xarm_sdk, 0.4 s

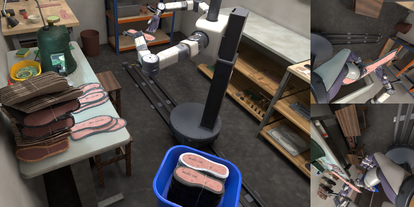R 568 -107 920, -8 100 2, 14 3 -99, 47, tips 15 16 124, 21 78 126, 4 77 125, -12 78 122, -28 80 109. L 500 104 933, 23 -97 3, -15 0 99, 0, tips 15 -37 124, 22 -52 126, 4 -51 124, -13 -48 122, -28 -49 109. Base. Camera -275 1541 1706, 31 -69 -65, -89 -45 6
right.set_servo_cartesian([567.6, -106.9, 919.9, -88.9, -8.1, 4.3])
right.set_gripper_position(414)
right.move_thumb(14.8, 15.8, 124.4)
right.move_index(20.8, 77.6, 125.5)
right.move_middle(4.4, 77.3, 125.2)
right.move_ring(-12.1, 78.4, 122.0)
right.move_little(-27.8, 80.3, 109.2)
left.set_servo_cartesian([500.4, 104.3, 933.1, 88.3, -8.3, 13.6])
left.set_gripper_position(0)
left.move_thumb(15.4, -37.0, 124.2)
left.move_index(21.8, -51.5, 126.0)
left.move_middle(4.1, -50.7, 124.0)
left.move_ring(-12.7, -48.0, 121.7)
left.move_little(-28.0, -48.6, 109.5)
base.move(0.0, 0.0, 0.0)

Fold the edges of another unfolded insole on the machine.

right.set_servo_cartesian([568.1, -106.5, 919.9, -88.9, -8.0, 4.3])
right.set_gripper_position(416)
right.move_thumb(14.7, 15.9, 124.4)
right.move_index(20.8, 77.4, 125.1)
right.move_middle(4.4, 77.8, 125.0)
right.move_ring(-12.1, 78.6, 122.0)
right.move_little(-27.7, 80.3, 109.2)
left.set_servo_cartesian([537.0, 215.0, 941.4, 88.4, -8.5, 37.9])
left.move_thumb(17.0, -51.6, 119.2)
left.move_index(20.0, -40.0, 121.1)
left.move_middle(4.2, -49.0, 123.2)
left.move_ring(-12.2, -45.7, 120.6)
left.move_little(-27.8, -49.5, 109.4)
